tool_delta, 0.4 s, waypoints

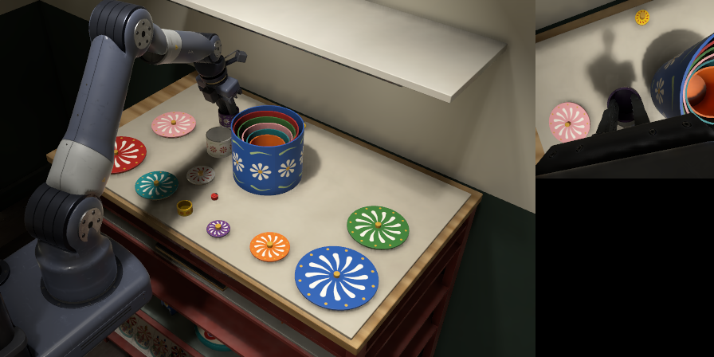R -103 913 1387, 21 95 22, 78 -3 -63, 25. Base. Camera 1038, 0 64 77, 100 0 0

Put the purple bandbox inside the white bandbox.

R469492505506499493502
